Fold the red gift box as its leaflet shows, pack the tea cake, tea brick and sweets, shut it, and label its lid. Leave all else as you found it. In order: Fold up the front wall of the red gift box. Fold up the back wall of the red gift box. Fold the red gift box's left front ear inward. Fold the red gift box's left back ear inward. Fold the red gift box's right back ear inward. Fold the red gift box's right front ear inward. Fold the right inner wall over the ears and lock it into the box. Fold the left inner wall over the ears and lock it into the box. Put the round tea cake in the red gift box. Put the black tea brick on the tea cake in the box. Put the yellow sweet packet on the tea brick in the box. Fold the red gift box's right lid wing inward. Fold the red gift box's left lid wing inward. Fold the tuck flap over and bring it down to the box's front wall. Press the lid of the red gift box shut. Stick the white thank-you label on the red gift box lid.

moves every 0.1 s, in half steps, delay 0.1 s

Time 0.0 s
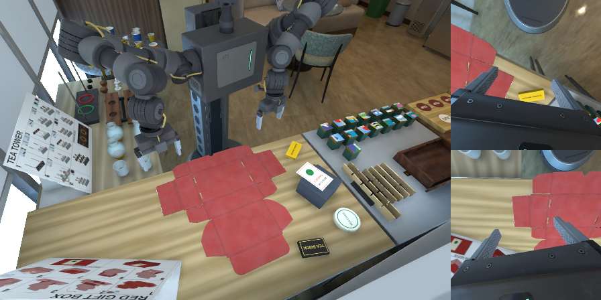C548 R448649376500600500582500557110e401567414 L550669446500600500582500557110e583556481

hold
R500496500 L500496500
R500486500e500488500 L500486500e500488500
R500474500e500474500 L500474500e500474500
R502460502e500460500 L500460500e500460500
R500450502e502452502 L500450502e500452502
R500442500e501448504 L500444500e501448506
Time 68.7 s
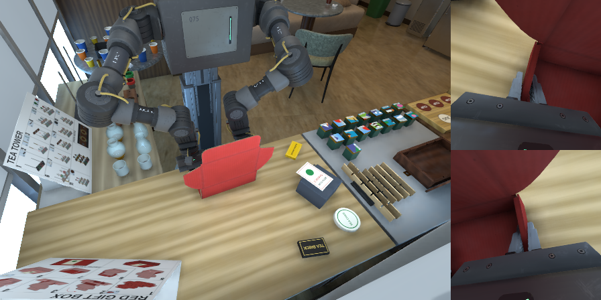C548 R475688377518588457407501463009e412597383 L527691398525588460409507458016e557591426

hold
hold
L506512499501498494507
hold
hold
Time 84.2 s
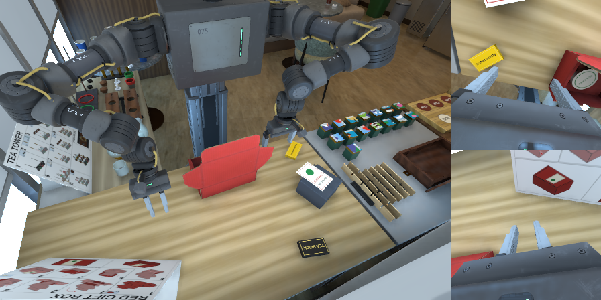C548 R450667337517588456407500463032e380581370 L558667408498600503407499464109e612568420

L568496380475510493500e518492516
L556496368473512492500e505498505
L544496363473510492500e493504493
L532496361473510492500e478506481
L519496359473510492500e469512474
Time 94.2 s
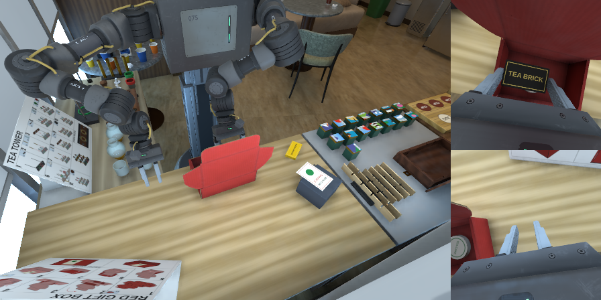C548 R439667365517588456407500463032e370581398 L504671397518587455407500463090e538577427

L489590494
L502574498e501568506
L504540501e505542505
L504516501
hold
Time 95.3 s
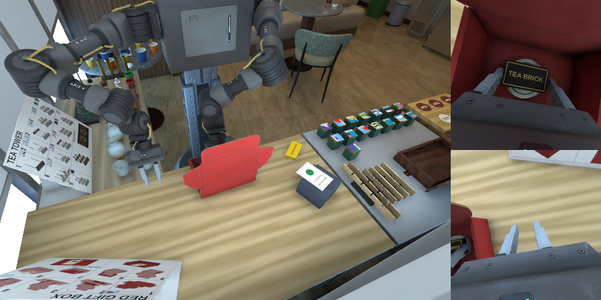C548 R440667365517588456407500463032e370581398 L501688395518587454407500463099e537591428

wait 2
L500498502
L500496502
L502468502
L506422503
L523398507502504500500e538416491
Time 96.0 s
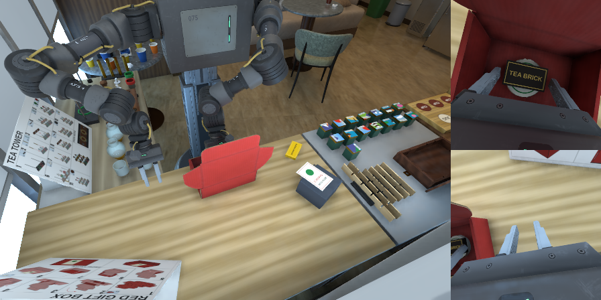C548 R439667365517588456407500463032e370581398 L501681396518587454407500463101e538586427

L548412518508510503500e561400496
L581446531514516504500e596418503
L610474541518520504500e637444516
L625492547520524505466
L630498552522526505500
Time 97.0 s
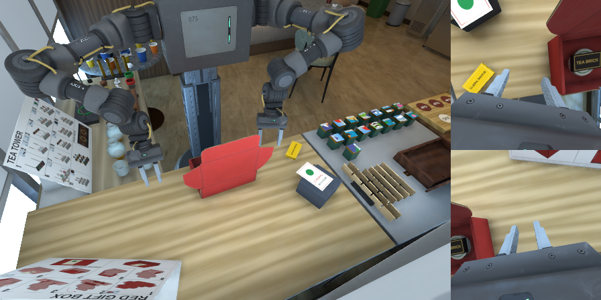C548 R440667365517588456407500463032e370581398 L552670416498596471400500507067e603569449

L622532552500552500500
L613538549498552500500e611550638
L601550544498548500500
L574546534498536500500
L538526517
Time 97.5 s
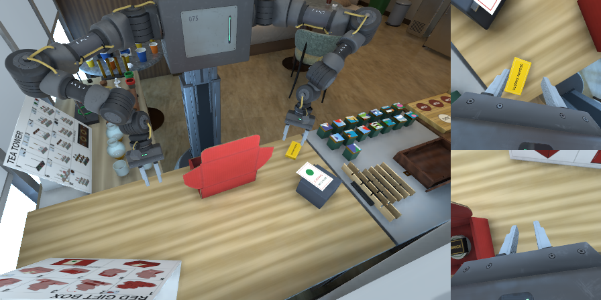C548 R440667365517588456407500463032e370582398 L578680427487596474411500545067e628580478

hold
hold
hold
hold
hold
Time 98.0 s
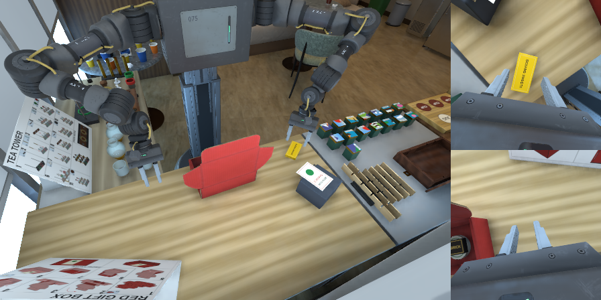C548 R439667365517588456407500463032e370582398 L579681428486595474412500547067e629580480

L502522498502504500500
L501542496502504500495
L500550498
L500544500500502500500
L502532500500502500495
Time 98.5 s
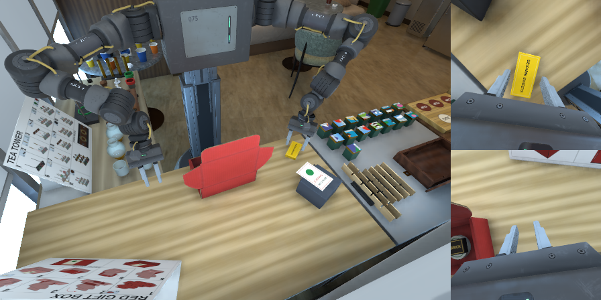C548 R440667365517588456407500463032e370582398 L580690427485596475413500549062e627586478

L500522500
L500510500
hold
hold
L500500502500500500495
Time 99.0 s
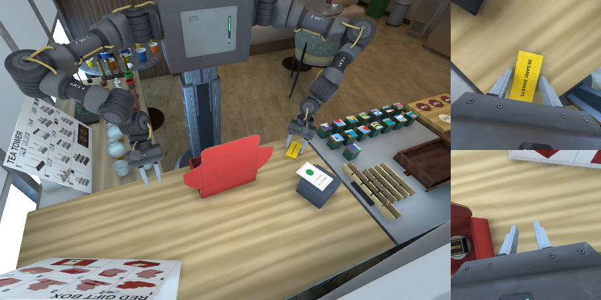C548 R440667365517588456407500463032e370582398 L580693427485596475413500550057e627588478

hold
L500500500500500500495
hold
L500500500500500500495
hold
hold
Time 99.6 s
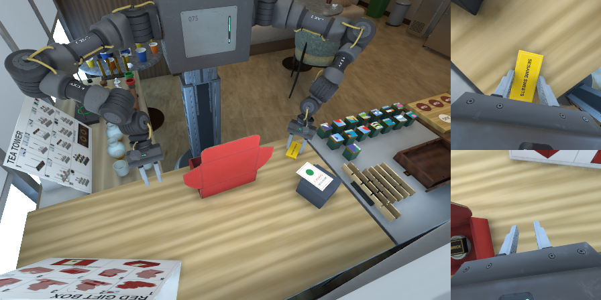C548 R440667365517588456407500463032e370582398 L580693427485596475413500550048e627588478

hold
R512500498499480490483 L490452497500494500500
R525498493499460480500 L475410491498488500500e498438488
R528496490497448473500 L449396477498476498500e480430455
R526492489496446471500 L420420467502464498500
R528494490496444469500 L397444454502452498500
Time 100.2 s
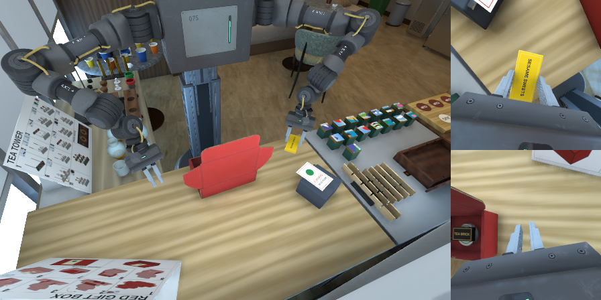C548 R445666364542584465423512437015e360585405 L571676424490596473407500536048e623577470

R530494490496446471500 L384462446502448500500
R529492492496446471500 L378472446502448500500
R527490493496446471500 L374476447502450500500e353476376
R523492497496446471500 L374482449500454500500e348478395
R525492497496446471500 L370488448498460500500
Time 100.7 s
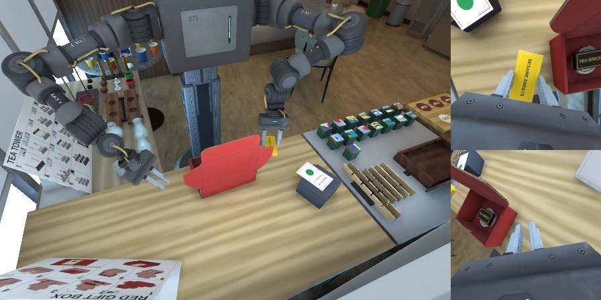C548 R452665362572569489464523410015e359588407 L541669411502596472400500494048e591571440

R525494497498448471500 L372498449498466500500
R525490495495448473500 L372500449498470500500
R525494491494452471500 L372504449498472500500
R526496485492456469500 L377508453498474500500
R527500475489460464500 L404538465498480500500
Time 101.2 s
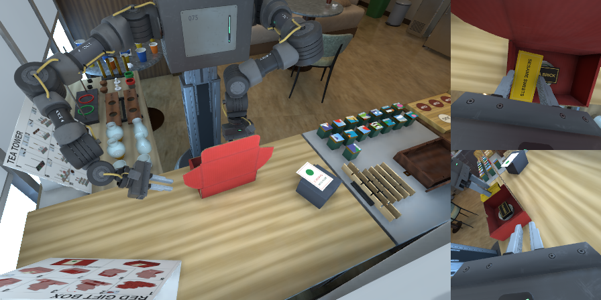C548 R457664360584549521511522403015e371593398 L509669398510596473405501468048e554575427

R529500465485466460500 L441566476498488500500
R532504456484472455500 L475578489
R533504452482478455500 L497566496498498502500
R522504469488486470500 L502540500498500502500
R510502489494496487500 Le500504500
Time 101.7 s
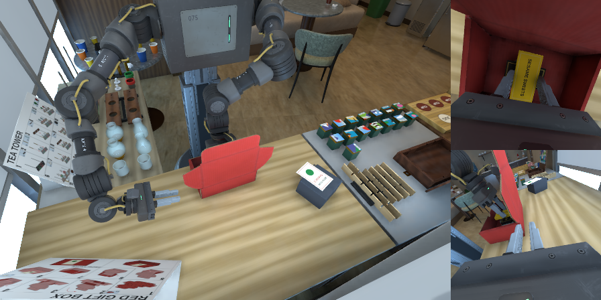C548 R464665350590524536537501407015e394609392 L501684395511596473407500463048e543587427

hold
L500498502
hold
hold
hold
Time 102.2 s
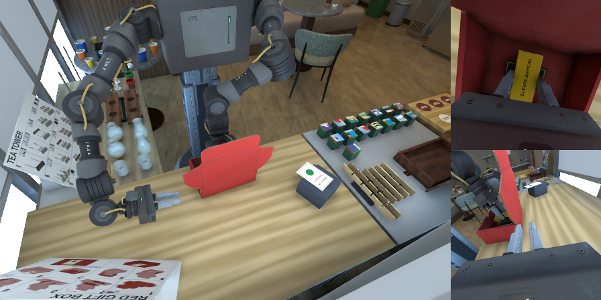C548 R464665350591523536537500407015e394609392 L501685395511595472407500463048e543586427

R502498500 L504500501
L502500500
R502498500
hold
hold
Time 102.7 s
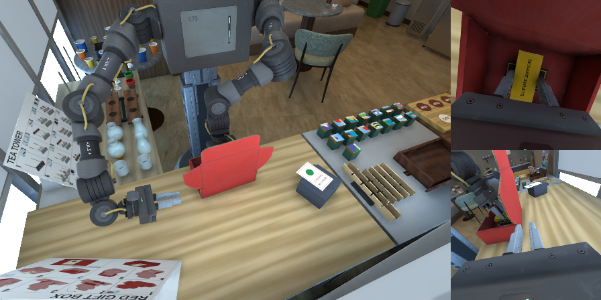C548 R465664350591523536537500407015e394609392 L501685395511595473407500463048e543586427

hold
L500500500500500500511
hold
hold
hold
L500498500
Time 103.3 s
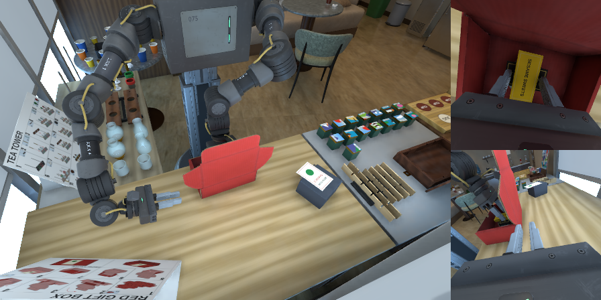C548 R465664350591523536537500407015e394609392 L501685395511596473407500463059e543586427

L500496500
L502478500
L504444503
L514426504498500500500
L531434506494500497500
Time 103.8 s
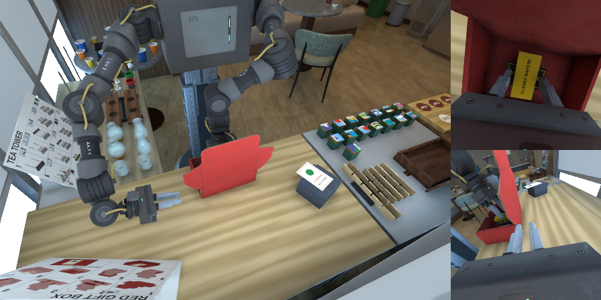C548 R465664350591523536537500407015e394609392 L501678395511595472407500463059e546580427

L555460509490500497500
L580486508485500494500
L596504509483500492476
L604512510481500491500
L586510509483500494500
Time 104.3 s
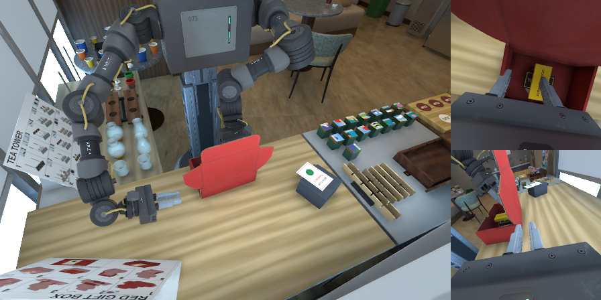C548 R465664350591523536537500407015e394609392 L519671397515591462407500463046e561576428

L549506509
hold
hold
hold
hold
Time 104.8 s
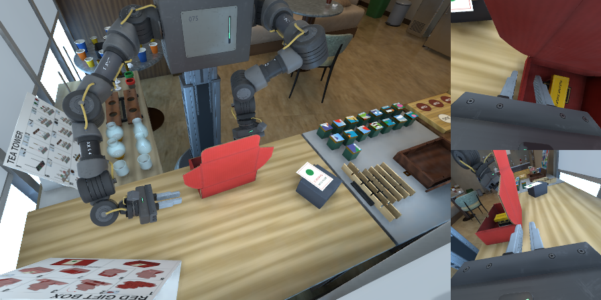C548 R465664350591523536537500407015e394609392 L527673398517588456407500463035e565577429

hold
hold
hold
L498500500
L496500499
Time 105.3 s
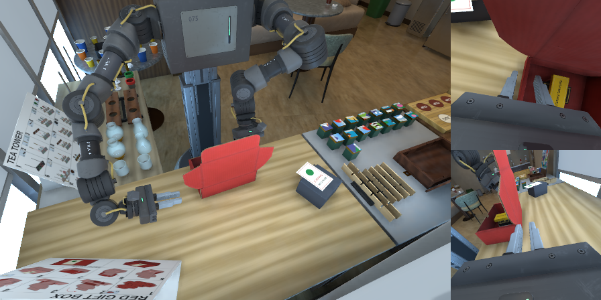C548 R465664350591523536537500407015e394609392 L527673398517588457407500463035e565577429

hold
hold
hold
L500526502500500500496e494514497
R504500503 L502554502
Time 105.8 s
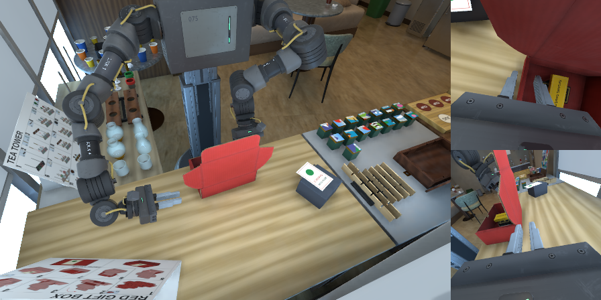C548 R465664350591523536537500407015e394609392 L527674398517588457407500463035e565577429

R522500513 L502572502
R545502524500498498500 L502568500500500500490
R557500530 L502544500
R553500527 L502518500500500500480
R532500516 L500504502
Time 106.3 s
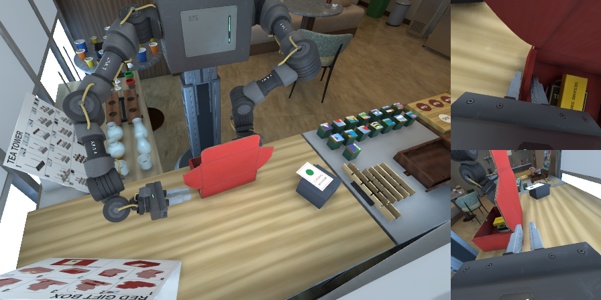C548 R474664355590522536537499407015e394609392 L527687398517588457407500463010e564587429

R511500508500500500515
R496500512
R491500521502500500535 L500502500
R494500527 L500504500
R500500528500500500534 L500508500
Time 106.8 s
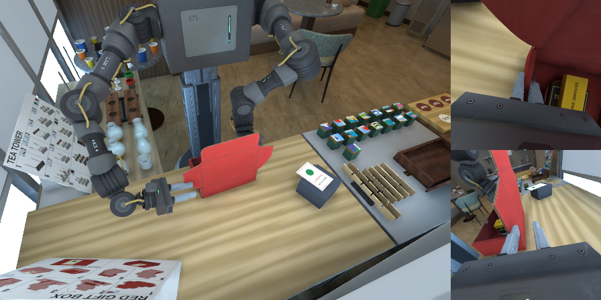C548 R475664359591522536537500407043e391609393 L527687398517588457407500463009e564588429

R512500528
R524500531500500500508 L502510500
R532500532
R534500531500500500495
R537500527
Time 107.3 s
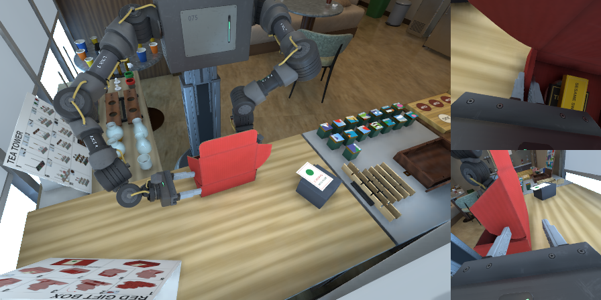C548 R479664366591522536537499407063e387608395 L527687398517588456407500464009e564588429

R537500525502500500483
R538500521
R536500515500500500476
R529500506
R519502496500500500468
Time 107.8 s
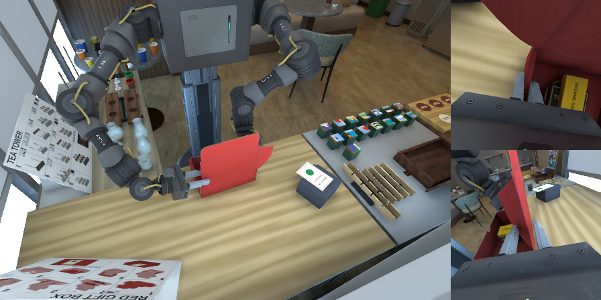C548 R487664371590522537538500407023e389609394 L527687398517588457407500463009e564588429

R509502493
R505502495
hold
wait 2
R504504499 L500508500500500500523
R504506499 L500504500
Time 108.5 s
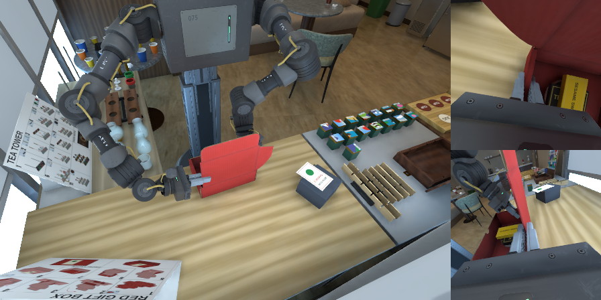C548 R488664370590522537538500407006e391610394 L527687398517588457407500463009e564588429

R502508498 L500492500
R502508498 L502474500
L502440500499498504500
L503416504503494508500e526432501
L509412507505488521500e557428514
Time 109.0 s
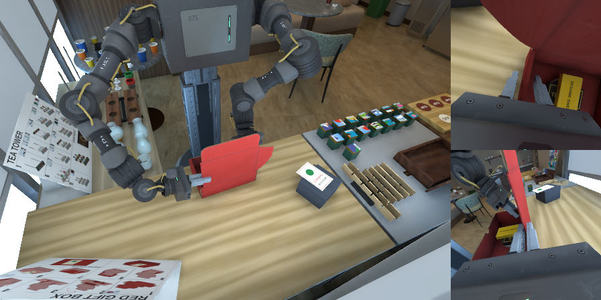C548 R488664370590521537538500408006e391610394 L527679399516589457407499462032e566580429

L512426516510482534500e589444530
L521444523516474550500e628468551
L525452527518470561483e652496573
L527460524519466567500e659516594
L528460520521464569500e644528600
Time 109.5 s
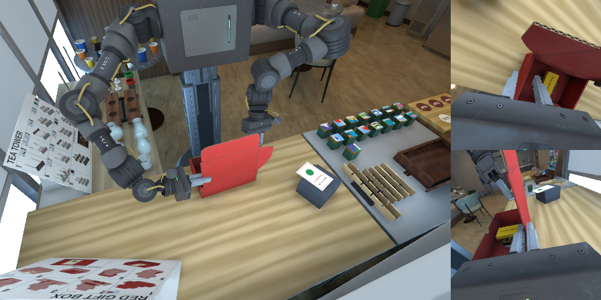C548 R488664370590521537538500408006e391610394 L531663404490594467422472444030e596574443

L531464512521464571500e629536608
L534466502521462569500e607542605
L537472493523462570500
L541468483525462570500
L544472475525462568500
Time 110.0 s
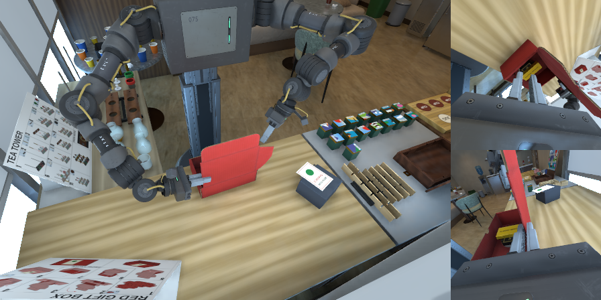C548 R488664370590521537538500408006e390611394 L539654405447580473469452418015e621584467

L546474472526462566500
L545478466528464566500
L542482459530466566500
L534492444532470567500
L525500433532476565500
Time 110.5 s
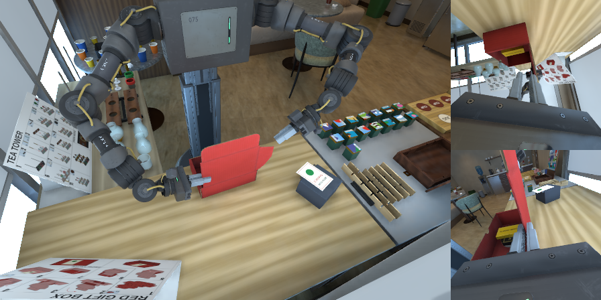C548 R488664370590521537538500408006e390611394 L550648397418548467520471406015e626599479

L505506434529482556500
R502508498500502502500 L486506442523488541500e458552466
L457504456513492524500e462534467
L443502472505496509515
L452502496
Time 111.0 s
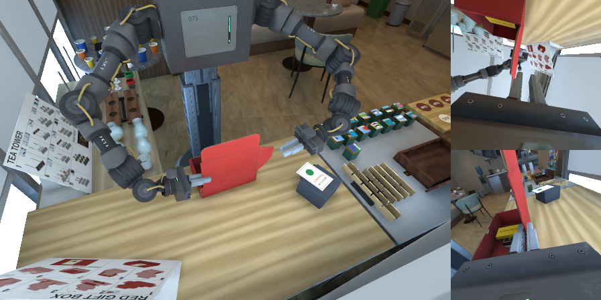C548 R488664370590521537538500408006e391610394 L547649383410523464537500407015e617610471

L474500515500500500531
L485500522
L481502520500500500520
L470502516
L460502513500502500503
